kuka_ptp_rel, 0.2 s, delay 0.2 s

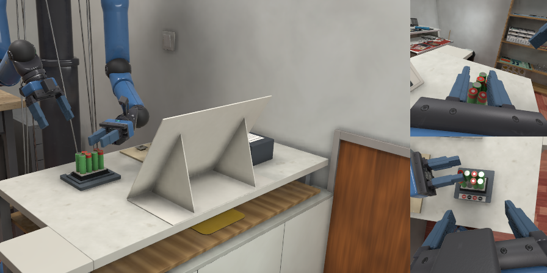R joints -16 3 114 14 -87 -24, 511 -32 174, 39 37 -84, 68 -73 0, 94. L joints 3 -1 78 94 -47 75, 570 81 117, 72 -69 -11, -69 -72 -6, 33. Torso joints 767. Base. Camera 1901 -62 562, -90 32 -31, 33 94 4

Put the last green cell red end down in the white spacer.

R: PTP_REL {A1 0.09, A2 -0.01, A3 -0.02, A4 0.07, A5 0.01, A6 -0.07}
L: PTP_REL {A1 8.35, A2 -0.61, A3 3.05, A4 -9.00, A5 -12.72, A6 -5.82}
